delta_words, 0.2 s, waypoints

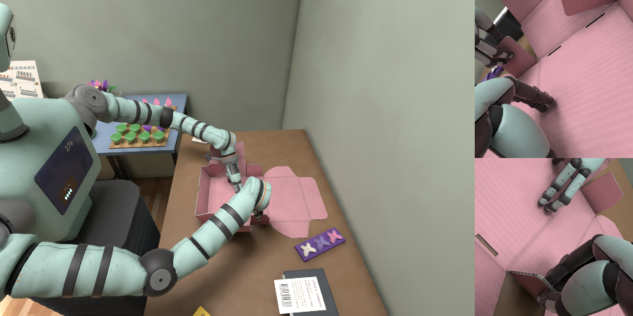R 63 670 425, 16 95 -25, 5 24 97, 0, tips 13 33 103, 17 45 105, 3 46 105. L -20 713 581, 2 100 -2, -44 3 90, 81, tips 13 12 102, 17 -89 104, 3 -90 105. Base. Camera 725, -1 68 73, 100 1 0

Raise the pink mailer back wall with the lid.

R right 0 tipaway 0t502516493i500487494m500492496 L left 1 down 18 tipleft 1 close 7t501492501i500500500m499503503 B500500500
